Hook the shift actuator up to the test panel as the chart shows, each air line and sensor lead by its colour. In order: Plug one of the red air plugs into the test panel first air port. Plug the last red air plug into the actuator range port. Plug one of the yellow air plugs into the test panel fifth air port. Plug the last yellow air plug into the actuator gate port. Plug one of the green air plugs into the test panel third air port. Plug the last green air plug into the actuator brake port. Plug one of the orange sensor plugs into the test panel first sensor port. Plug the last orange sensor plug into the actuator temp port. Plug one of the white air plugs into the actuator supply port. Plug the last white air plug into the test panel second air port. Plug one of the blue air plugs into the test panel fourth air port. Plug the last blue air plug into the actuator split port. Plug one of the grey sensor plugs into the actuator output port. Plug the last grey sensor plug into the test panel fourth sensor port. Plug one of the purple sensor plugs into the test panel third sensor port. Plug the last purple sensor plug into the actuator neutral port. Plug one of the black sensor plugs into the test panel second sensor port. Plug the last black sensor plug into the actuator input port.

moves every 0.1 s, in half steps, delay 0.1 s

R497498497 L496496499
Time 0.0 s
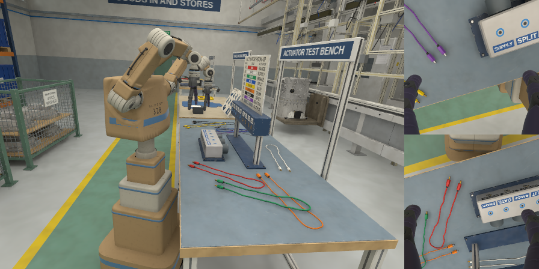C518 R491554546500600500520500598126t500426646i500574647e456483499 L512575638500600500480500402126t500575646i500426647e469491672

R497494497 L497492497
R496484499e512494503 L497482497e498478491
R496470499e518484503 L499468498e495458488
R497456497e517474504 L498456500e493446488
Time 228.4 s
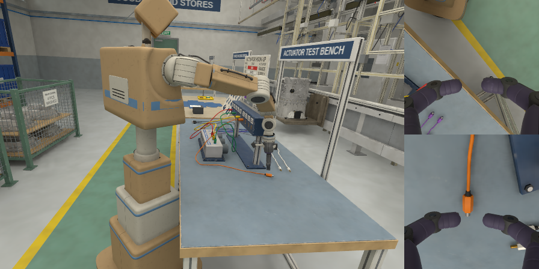C518 R593624507513599496532500595025t500479630i500521631e557522475 L432575622500600500414500551022t500519630i500481631e381494631

R495538490t500503499i500494497
R494542492t500501500i500498499
R497538495t500503499i500496498
R497532497t500500501i500502502
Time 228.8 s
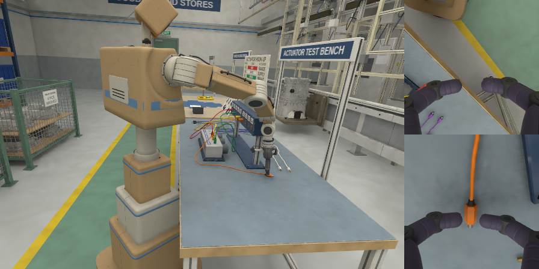C518 R593632506513599495532500595020t500481629i500517629e556527476 L432575622500600500414500551022t500519630i500481631e381494631

R497524497
R498512499
hold
R497502497t500499501
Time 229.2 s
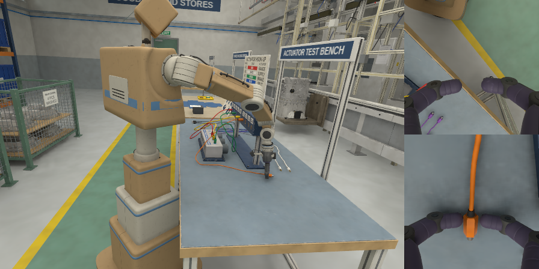C518 R593636506513599495532500595019t500482629i500517630e554531478 L432575622500600500414500551022t500519630i500481631e381494631

Ri500502501
Rt500498502
Rt500504501i500497501
hold
Ri500496501
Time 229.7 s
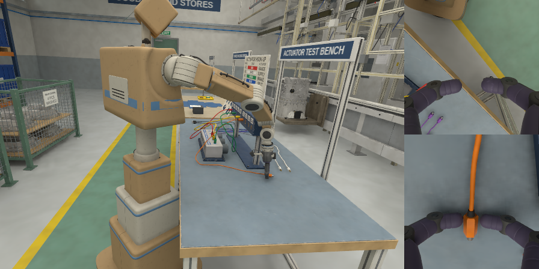C518 R593636506513599495532500595019t500482629i500517629e554531478 L432575622500600500414500551022t500519630i500481631e381494631

Rt500498501i500500501
Rt500502499i500495498
Rt500506497i500489495
Rt500508496i500486493
hold
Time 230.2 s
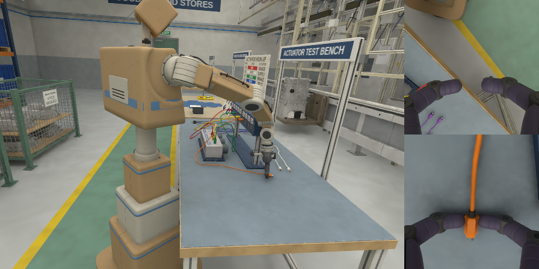C518 R593636506513599496532500595012t500485628i500514629e554531478 L432575622500600500414500551022t500519630i500481631e381494631

Rt500509496i500487493
Ri500487494
hold
R497494497t500510495i500484492
R493462490t500513494i500480489
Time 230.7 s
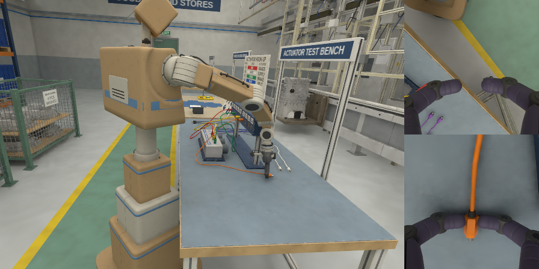C518 R593636506513599496532500595011t500486628i500514629e554531478 L432575622500600500414500551022t500519630i500481631e381494631

R485424479t500513493i500480488e533434451
R466402459t500514492i500479487e536414421
R448398443t500515490i500480488
R429398442499498502500
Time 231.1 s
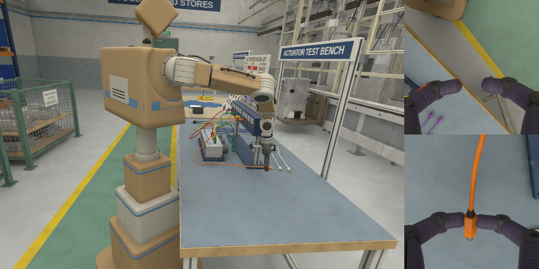C518 R586618499514599496532499595009t500486630i500511628e560516462 L432575622500600500414500551022t500519630i500481631e381494631

R417406455499496504500
R404422487500484508500
R394430515499470512500
R388438528499462512500i500482490
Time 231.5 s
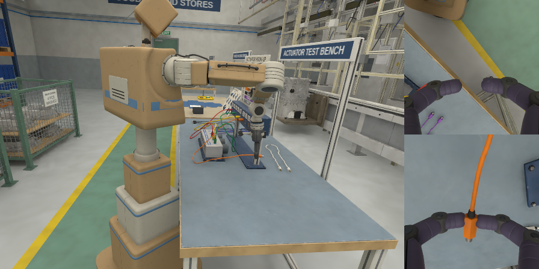C518 R567601496511599498520500598009t500486630i500511628e561507451 L432575622500600500414500551022t500519630i500481631e381494631

R385444531499458510500e500458537
R380448532500456508500e496448555
R380452532500456508500e493456567
R381460545500454506500e489468586
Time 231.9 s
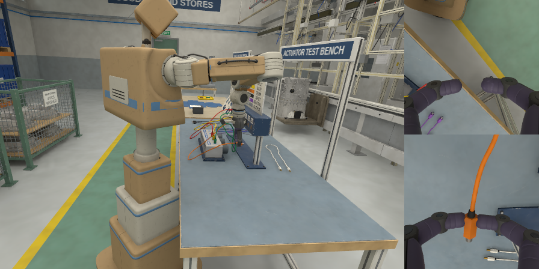C518 R542591503506600501489500599009t500486630i500511628e560498460 L432575622500600500414500551022t500519630i500481631e381494631

R387472559501454504500e475462614
R391486573502458501500e462470631
R396494578502462499500e447482632
R399498581501466498500t500514490i500484492
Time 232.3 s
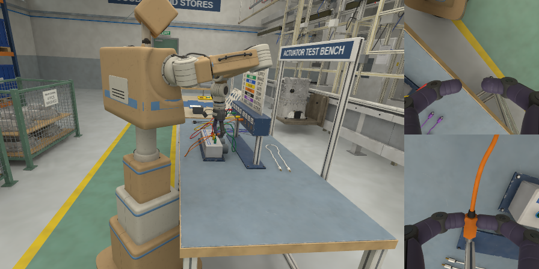C518 R520588518505600504460499591009t500486630i500511628e552492487 L432575622500600500414500551022t500519630i500481631e381494631

R413498570499476496500t500512492i500487495
R446498543501488496500t500508494i500492498
Rt500507495i500493499
hold
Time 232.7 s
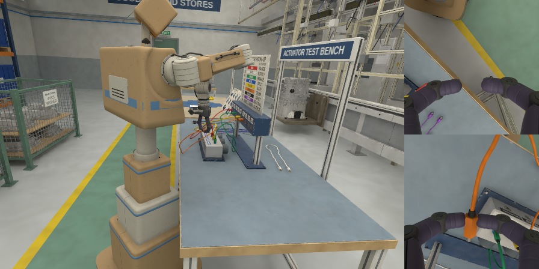C518 R508588529507600504450501586010t500487629i500513630e542492503 L431575623500600500414501551022t500519630i500481631e382494631

R502498494i500491496
hold
hold
hold
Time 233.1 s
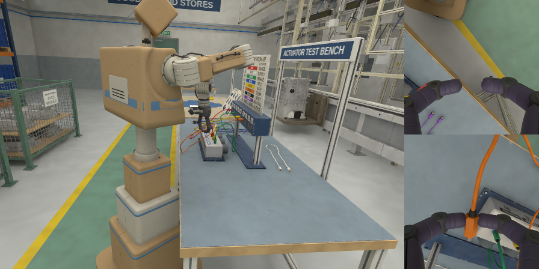C518 R508588529507600504450500586010t500487629i500513631e542492502 L432575622500600500414500551022t500519630i500481631e381494631

hold
hold
B502505496
B505515489
B508525480
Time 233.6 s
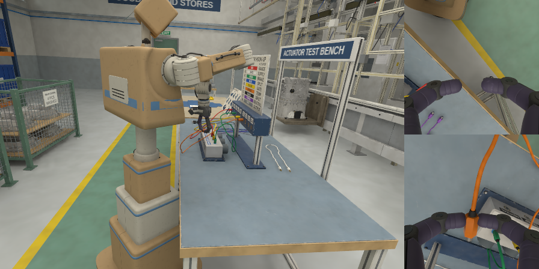C518 R508588529507600504450500587010t500487629i500513631e542492503 L432575623500600500414500551022t500519630i500481631e382494632

B511535472
B515544465
B518551460
B520558455
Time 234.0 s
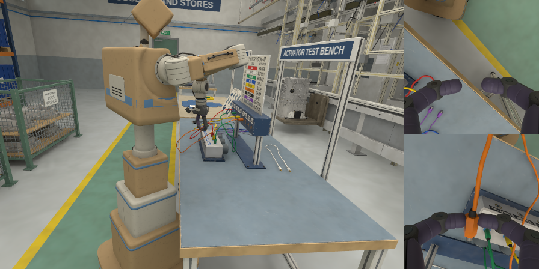C518 R503588538507600504458500591010t500487629i500513631e533492511 L436575639500600500419500559022t500519630i500481631e388494656

B521561453
B523564450
B523564451
B523564451
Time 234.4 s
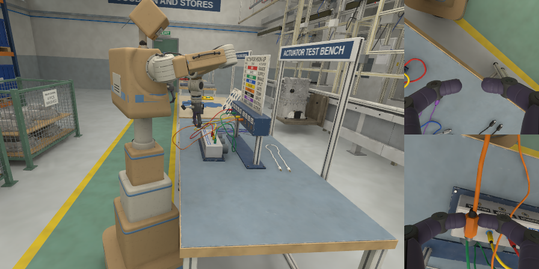C518 R497588555508600502471500596010t500487629i500513631e523492523 L445575664500600499428501570022t500519630i500481631e400494688

B521560453
B519555457
B516548463
B513539470
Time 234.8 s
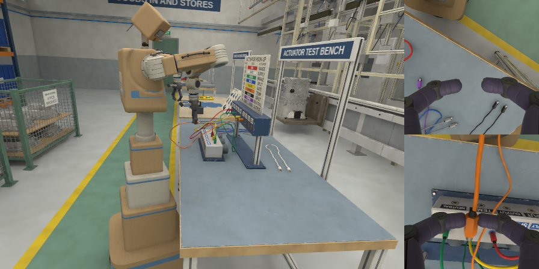C518 R494588570508600501483500599010t500487629i500513631e517492532 L455576684500600499437501578022t500519630i500481631e411494709

Rt500506496i500490494 B510530476
B507519485
B503509493
hold
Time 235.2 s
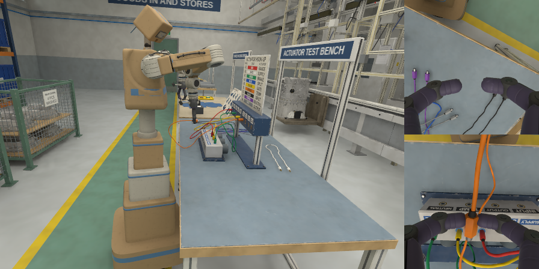C518 R493588578508600501490500600010t500486629i500513630e513492539 L462575695500600499443501582022t500519630i500481631e421493723

hold
hold
hold
R506534497500498500500
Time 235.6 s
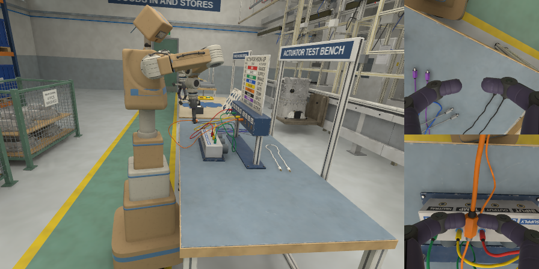C518 R492588577508600501490500600010t500486629i500513630e513492539 L463575695500600500443500582022t500519630i500481631e421494724

R511574492500496498500
R515600494499494496500t500507496i500490494
R518610495501494496500t500509495i500487493
R516604498501494496500t500510494i500485492e497582507
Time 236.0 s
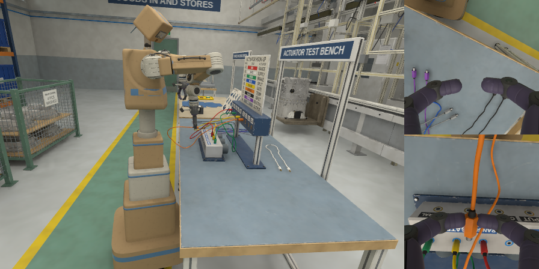C518 R495604577509600500487501599010t500486629i500512629e515508541 L463575695500600500443500582022t500519630i500481631e421494723

R514596498501494496500t500512493i500483490e495570505
R510576499t500513492i500481489e492556503
R508560497502498498500t500514491i500480487
R504532497502498498500t500514491i500479486
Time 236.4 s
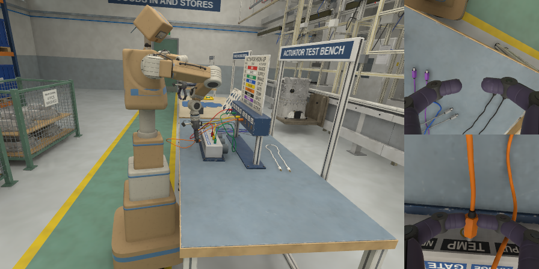C518 R498623578511599501484501599009t500487629i500512629e513520542 L463575695500600499443501582022t500519630i500481631e420494724

hold
Rt500513493i500481489
Rt500509495i500486493
Rt500507497i500491496
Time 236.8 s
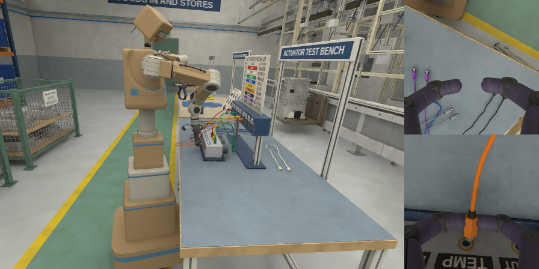C518 R499626577511599501483501599009t500487629i500512629e513521542 L463575695500600499443500582022t500519630i500481631e420494724

hold
hold
hold
R503498495502504500500
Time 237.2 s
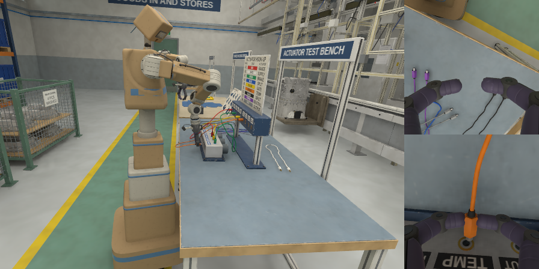C518 R499626577512599501484501599010t500486630i500512629e513521542 L463575695500600499443500582022t500519630i500481631e420494724

R507496493502506500500
R509496495
R508498499
R508498501
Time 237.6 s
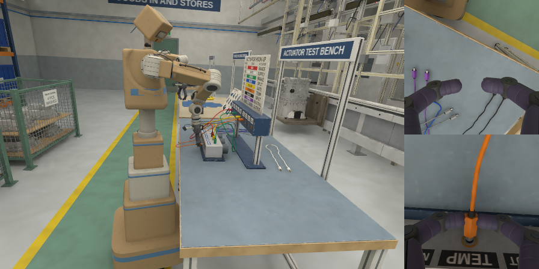C518 R501626577512599502486500599010t500486630i500512629e513521540 L463575695500600500443500582022t500519630i500481631e420494724

R508498499
hold
Rt500509494i500488495
Rt500511493i500486493
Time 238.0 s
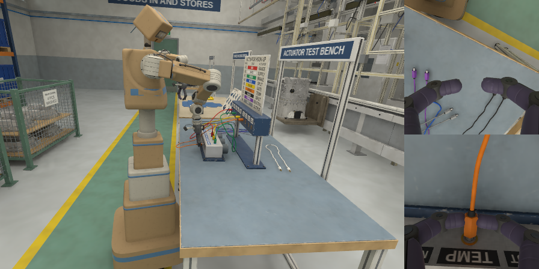C518 R501626577511599502486500599010t500486630i500512629e514521540 L463575695500600499443501582022t500519630i500481631e420494724

Rt500512492i500484492
R504496499t500514491i500481489
R508496499t500515489i500479487
R510498499
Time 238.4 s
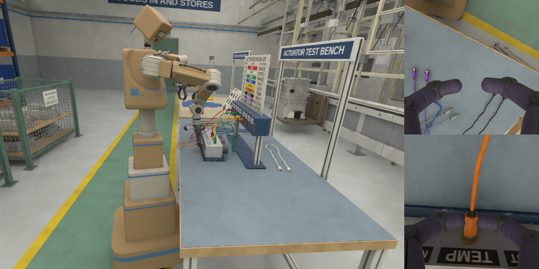C518 R502626577511599502486500599009t500487630i500512629e514521540 L463575695500600499443500582022t500519630i500481631e421494723

R512498500
R514498500t500515490
R518496499
R518496499
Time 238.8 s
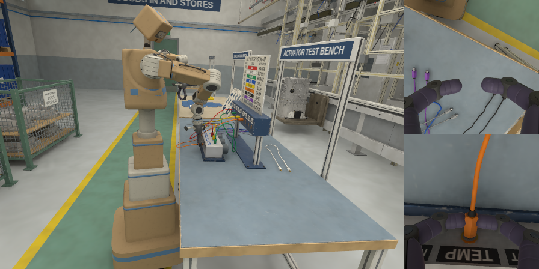C518 R503626577511599502486500599009t500487630i500512629e514521539 L462575695500600499443501582022t500519630i500481631e421494723

R518496499
R512498500
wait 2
R502496498
R496496499
